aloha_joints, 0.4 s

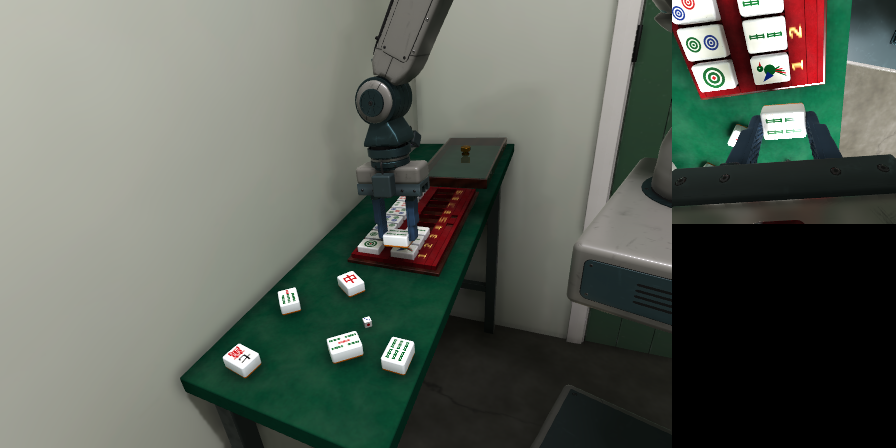R joints -34 35 -9 117 19 32 85, 440 215 89, -8 6 -100, -96 -26 6, 45. Torso joints 540. Camera 52 693 421, 68 -59 -44, -70 -70 -14
[-0.596, 0.607, -0.155, 2.048, 0.338, 0.561, 1.478, 0.41, 0.540]

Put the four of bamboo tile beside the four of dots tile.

[-0.287, 0.656, -0.131, 2.023, 0.336, 0.584, 1.169, 0.34, 0.540]
